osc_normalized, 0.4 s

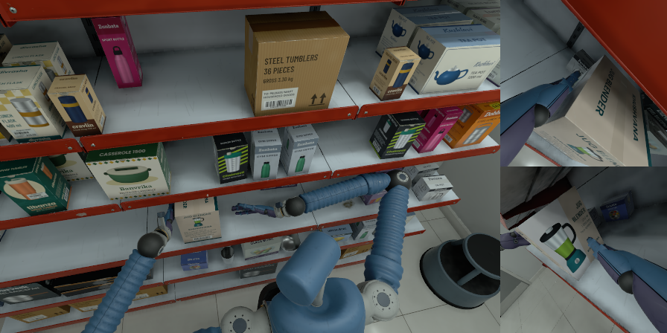R 458 155 101, -49 80 -34, 87 43 -25, 31, tips 62 120 83, 27 160 111, 4 172 117, -18 159 117. L 524 366 191, 38 -89 -26, -73 -46 50, 31, tips 62 -120 84, 27 -161 111, 4 -172 118, -18 -163 113. Camera -85 280 1182, 62 -15 -77, -20 -98 3

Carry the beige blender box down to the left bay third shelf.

[-0.014, 0.235, 0.085, -0.007, 0.179, -0.025, 0.47, 0.000, 0.000, 0.000, 0.000, 0.000, 0.000, 0.000, 0.000, 0.000, 0.000, 0.000, 0.000, -0.007, -0.033, -0.035, 0.000, 0.000, 0.000, 0.46, 0.000, 0.000, 0.000, 0.000, 0.000, 0.000, 0.000, 0.000, 0.000, 0.000, 0.000, 0.000]
